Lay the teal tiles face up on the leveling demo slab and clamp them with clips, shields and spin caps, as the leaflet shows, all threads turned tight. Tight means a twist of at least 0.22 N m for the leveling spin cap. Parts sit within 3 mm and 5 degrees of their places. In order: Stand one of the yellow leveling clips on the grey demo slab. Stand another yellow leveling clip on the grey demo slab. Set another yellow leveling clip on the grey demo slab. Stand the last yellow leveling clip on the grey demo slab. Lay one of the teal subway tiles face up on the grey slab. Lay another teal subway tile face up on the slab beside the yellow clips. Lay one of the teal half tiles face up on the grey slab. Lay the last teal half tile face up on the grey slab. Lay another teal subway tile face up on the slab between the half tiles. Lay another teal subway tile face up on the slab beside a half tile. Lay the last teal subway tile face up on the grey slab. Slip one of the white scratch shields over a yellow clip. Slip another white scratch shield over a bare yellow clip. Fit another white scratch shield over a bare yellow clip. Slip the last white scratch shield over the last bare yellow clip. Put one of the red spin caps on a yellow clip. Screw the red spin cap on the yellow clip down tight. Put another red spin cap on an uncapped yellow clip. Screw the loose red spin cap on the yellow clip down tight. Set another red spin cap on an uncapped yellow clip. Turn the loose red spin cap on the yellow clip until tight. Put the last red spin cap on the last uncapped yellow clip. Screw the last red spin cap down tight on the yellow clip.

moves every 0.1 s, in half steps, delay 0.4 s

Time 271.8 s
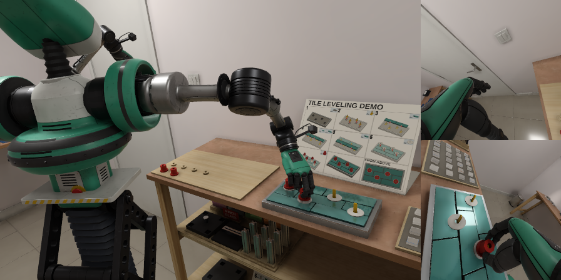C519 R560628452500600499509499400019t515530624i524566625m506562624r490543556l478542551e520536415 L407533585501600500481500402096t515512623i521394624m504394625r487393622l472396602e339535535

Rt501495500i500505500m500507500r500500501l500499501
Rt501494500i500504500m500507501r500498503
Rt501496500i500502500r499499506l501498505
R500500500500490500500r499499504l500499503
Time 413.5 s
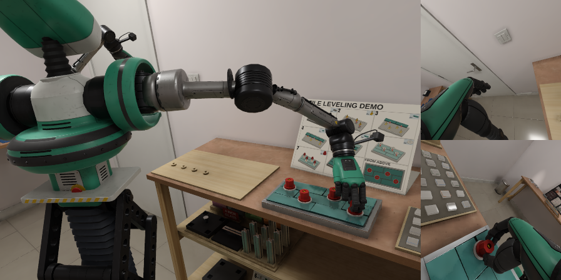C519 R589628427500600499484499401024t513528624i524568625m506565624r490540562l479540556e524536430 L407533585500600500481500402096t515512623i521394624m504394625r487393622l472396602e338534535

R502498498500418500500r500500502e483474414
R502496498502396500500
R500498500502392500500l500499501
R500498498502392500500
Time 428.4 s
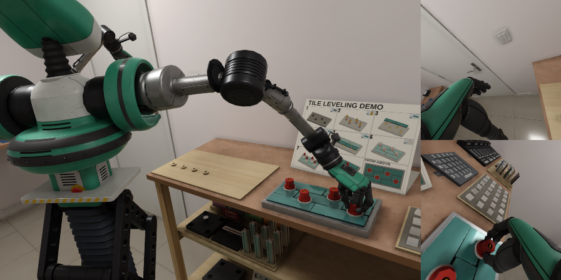C519 R589629427501600499570499429017t513530624i525564625m506560625r490540559l479540554e517527409 L407533585501600500481500402096t515512623i521394624m504394625r487393622l472396602e338534535

R498502498500524500500t511533485r500501499l500501499
R498502500500544502500
R498502500500556502500
R498502502500556500500
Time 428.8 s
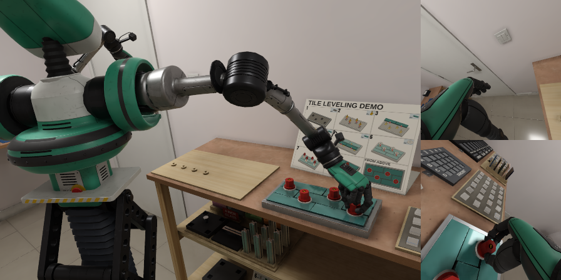C519 R589629427501600499566499425017t511530623i523564625m504560625r490541557l478541552e518527410 L408533585500600500481500402096t515512623i521394624m504394625r487393622l472396602e338534535

R500502502500538500500t513532485i497480492m502487493r500501499
hold
hold
Rt515531486i495479491
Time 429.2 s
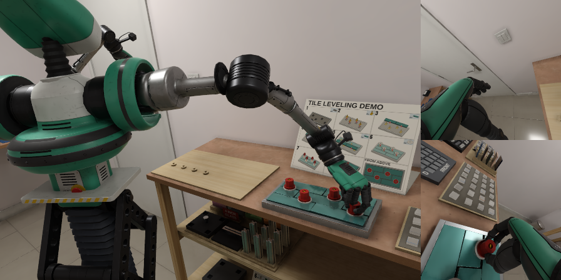C519 R589630427500600499546499411015t510532623i524564625m504559624r490542556l478542551e520530415 L407533585501600500481500402096t515512623i521394624m504394625r487393622l472396602e338534535

R504500501502494500500
R504500501502462500500
R504500501500432500500t512524491i497483494m499490496e477480445
R504498501500444500500t503509498i500493499m500497499
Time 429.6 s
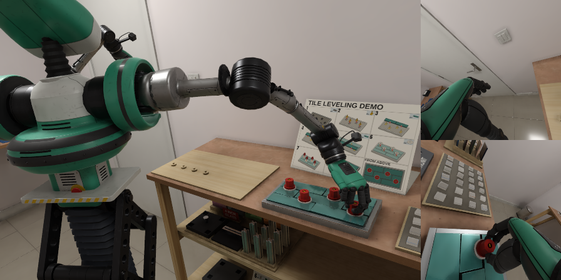C519 R588630427500600499530499405014t510533622i525564625m506558624r490543556l478542551e521531418 L407533585501600500481500402096t515512623i521394624m504394625r487393622l472396602e338534535

R505498503502474500500t496500500i501499500m500502501
R505500503t495500500i501500500m501504501
Rt496499499i500501499m500505500
Rt498499499i500501499m500506500
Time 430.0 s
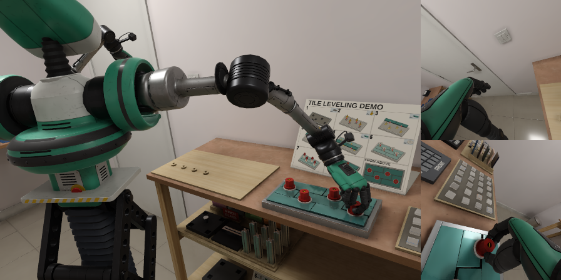C519 R588630427500600498552499415015t514532623i524566625m506557624r490543556l478542551e519529413 L407533585501600500481500402096t515512623i521394624m504394625r487393622l472396602e338534535

Rt500495499i499505499m500511501r500499501l500499501
Rt502491501i499508500m501516502r500499502l501497503
Rt504492501i499507500m501516501r500498506l501497506
Ri499502500m501507501r500499504l500499504
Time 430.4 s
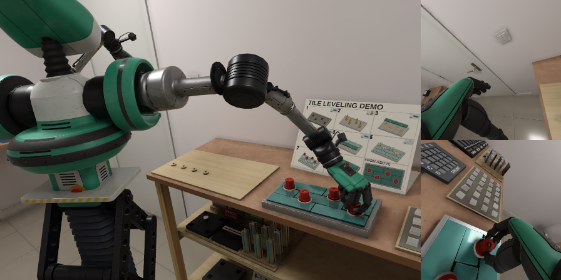C519 R588630426500600499561499421017t510530623i525567626m506557623r490543556l478542551e518528410 L407533585501600500481500402096t515512623i521394624m504394625r487393622l472396602e338534535

Rt503498501i500498500m500500501r500497504l500500502
Ri500498500r500498503l500500502
Rm500498500r500498503
Rr500500502
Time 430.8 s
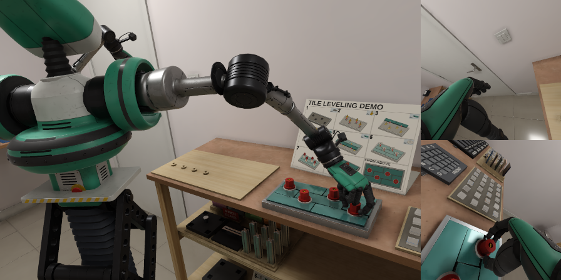C519 R589630427500600499561499421036t512523623i524575625m506573625r490542558l479540553e518528410 L408533585500600500481500402096t515512623i521394624m504394625r487393622l472396602e338534535

Rr500500502l500500502
R500500500500496500500r500501501
R502498500498470500500r500501501
R502496498498446500500r500501501l501500501
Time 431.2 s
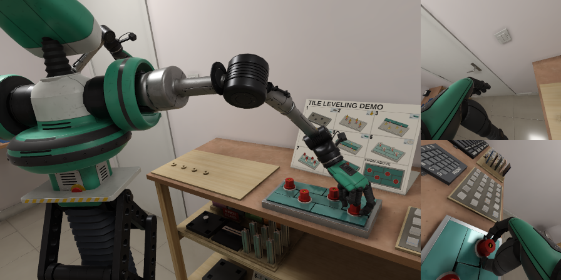C519 R589630427500600499561499421038t515521624i524573625m506573625r490539564l478539557e518528410 L407533585500600500481500402096t515512623i521394624m504394625r487393622l472396602e338534535

R501496496500456500500
Rt500503500i500498500m500497500
R500500500500496500500t500505500i500496500m500495500
Ri500496500m500495500
Rt500505500i500496500m500495500
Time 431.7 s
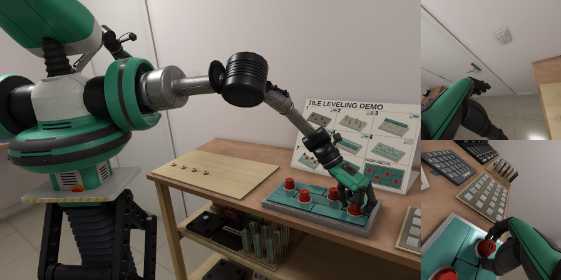C519 R589629427500600498575499434038t515521624i524573625m506573625r490540565l478539559e516526408 L408533585500600500481500402096t515512623i521394624m504394625r487393622l472396602e338534535

Rt500504500i500495500m500495500
Rt500504500m500495500
Rt500499500i500495500m500495500
Rt500499500i499500500m500495500
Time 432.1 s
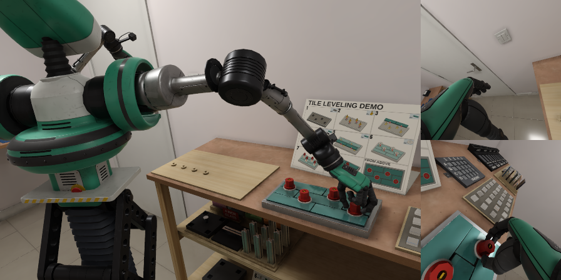C519 R589629427500600498581499441030t515525624i524570625m506569625r490540566l479539559e516526406 L408533585500600500481500402096t515512623i521394624m504394625r487393622l472396602e338534535

Rm500495500
Rt501510498i499496499m500497499
Rt502524493i499489497m499492496r500501498l500500498
Rt502525492i499488497m499491495r500500497
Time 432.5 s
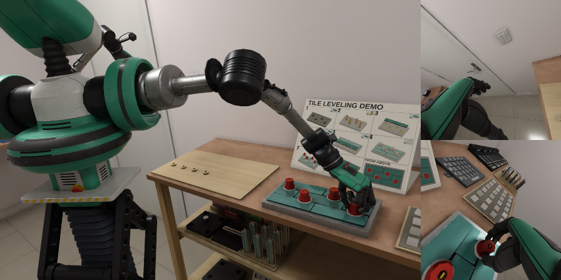C519 R589629427500600498580499441023t515526625i524566626m506563626r490540566l479539559e516526406 L407533585500600500481500402096t515512623i521394624m504394625r487393622l472396602e338534535

Rt502526491i498487496m499490494l501500497
Rt503528489i498485495m500489494r499500497
Rt503531487i498483494m500487493r499500497l501500498
Rt504534485i498481493m500486493l500500498
R500498502500504500500t503536484m499485493r500500497l500500498
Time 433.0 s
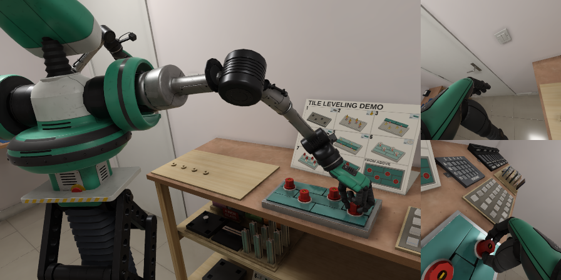C519 R589629427500600498580499440019t515529624i524565625m506560625r491541564l479539558e516526406 L407533585500600500481500402096t515512623i521394624m504394625r487393622l472396602e338534535

R500500502500522500500l500500498
R500502502500540500500t503535484i496481493r500501497l500501498
R500502502500534500500
hold
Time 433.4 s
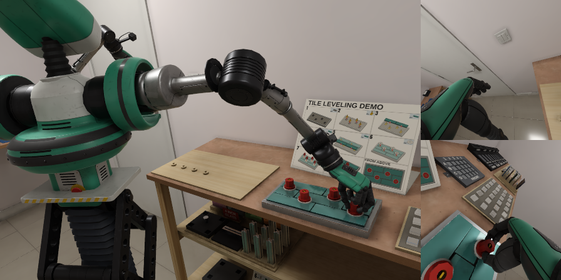C519 R589629426500600498580499440018t516529624i525565625m507560625r490540561l479539555e516526406 L407533585500600500481500402096t515512623i521394624m504394625r487393622l472396602e338534535

Rt508534485m500484492r500501498l500501498
hold
R500502500502504500500
R500502502502522500500t508535484r500502499l500501499
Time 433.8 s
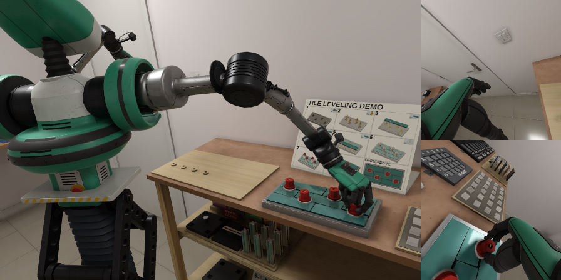C519 R589629427500600498566498425017t511530624i524564625m506561625r490541558l478540553e518527410 L407533585500600500481500402096t515512623i521394624m504394625r487393622l472396602e338534535

R500502502500540500500
R500502502500552500500
R500502502500552500500t511535484
R500502502500534500500
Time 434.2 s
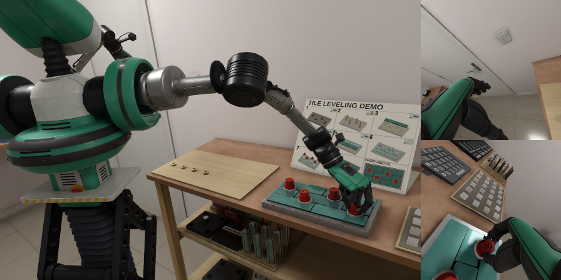C519 R589629427500600498564499424017t513530624i524564625m507561625r490541556l478541551e518528410 L407533585501600500481500402096t515512623i521394624m504394625r487393622l472396602e338534535

R498502502500514502500t516534485m497482491
hold
Rt519534484
R498500500500496500500
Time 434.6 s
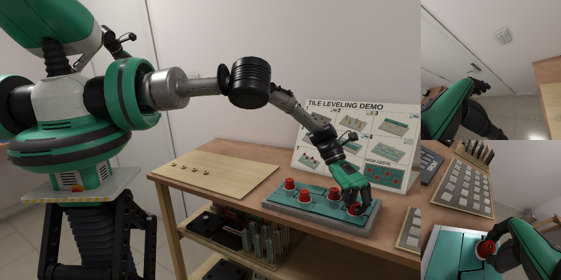C519 R589630427500600498536498407016t507531623i524562625m508562625r490543555l478542550e521530416 L408533585500600500481500402096t515512623i521394624m504394625r487393622l472396602e338534535

R500500500500466500500
R502500498500438500500t514526490i497486495m500487494
R502498500502448500500t504509498i499495499m500496499
R504500499502476500500t496500500i500499500m500502501
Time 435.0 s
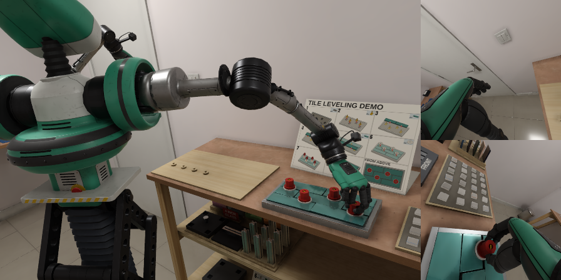C519 R589630427500600498534498406015t508532623i524563625m505561625r490543555l478542550e521531418 L407533585500600500481500402096t515512623i521394624m504394625r487393622l472396602e338534535

R504500501t494499499i500499499m500503500
Rt496499499i500500499m500503500
Rt498499499i500501500m500503500
Rt500495500i500505500m500506500r500499501l500499501
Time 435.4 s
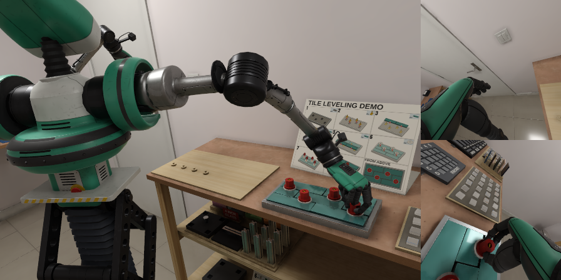C519 R589629427500600498561499421017t513530624i524565625m505560625r490543555l478542550e519528412 L407533585501600500481500402096t515512623i521394624m504394625r487393622l472396602e338534535

Rt504491500i499510500m501510500r500499502l501497503
Rt505493501i499508500m501508500r500499505l500499504
Rt505496501i500503500r500499504l501499506
Rt503500501m501501500r500498506l501499505
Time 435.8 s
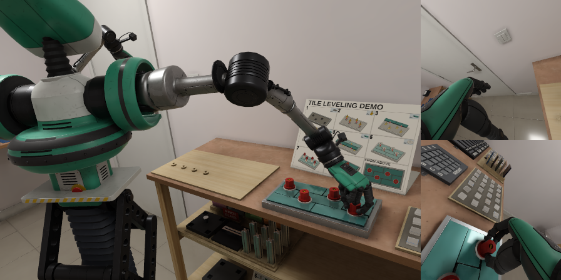C519 R589630427500600499562499421022t508528623i524566625m505564625r490543555l478542550e518527411 L408533585500600500481500402096t515512623i521394624m504394625r487393622l472396602e338534535

Rr500499505l500500503
Rt501501500r500499505l500500502
Rt501500500r500500502l500500502
Rr500500502
